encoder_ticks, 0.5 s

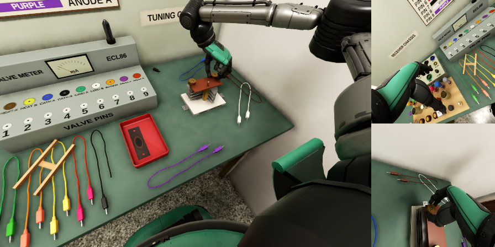R joints 108 51 -111 85 80 -110 152, 506 -381 901, 1 0 -100, -51 -86 0, 24, tips 13 28 124, 24 66 125, 6 67 125, -10 43 56, -22 42 51. L joints 85 127 -52 140 105 -65 20, 320 378 1071, 0 0 -100, -100 0 0, 96, tips 15 12 123, 21 -106 124, 4 -106 125, -13 -107 122, -28 -104 102. Torso joints 221. Base. Head -28 47. Camera 134 -37 1261, 49 -32 -81, -46 -89 7
3282,2628,791,3017,2960,792,3776,24,13,28,124,24,66,125,6,67,125,-10,43,56,-22,42,51,3016,3498,1461,3643,3242,1303,2272,96,15,12,123,21,-106,124,4,-106,125,-13,-107,122,-28,-104,102,221,0,0,2048,1734,2583

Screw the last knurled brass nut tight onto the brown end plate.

3377,2643,745,3065,2982,775,3735,50,15,12,124,24,81,125,6,82,125,-10,41,62,-21,40,56,3019,3500,1463,3643,3245,1301,2270,96,15,12,123,21,-106,124,4,-106,125,-13,-107,122,-28,-104,102,220,0,0,2048,1734,2582
